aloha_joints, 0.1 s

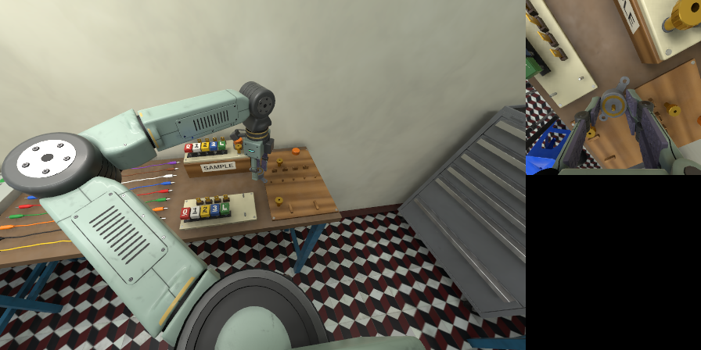R joints -54 108 82 115 71 89 -123, 658 -43 86, 1 0 -100, 88 -47 1, 40. Torso joints 595. Base. Head -7 47. Camera 235 -9 516, 68 -8 -73, -12 -99 0
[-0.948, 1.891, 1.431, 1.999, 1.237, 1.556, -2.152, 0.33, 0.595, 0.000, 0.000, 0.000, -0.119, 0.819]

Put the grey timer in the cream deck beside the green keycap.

[-1.118, 1.839, 1.346, 2.167, 1.223, 1.602, -1.807, 0.25, 0.595, 0.000, 0.000, 0.000, -0.119, 0.817]
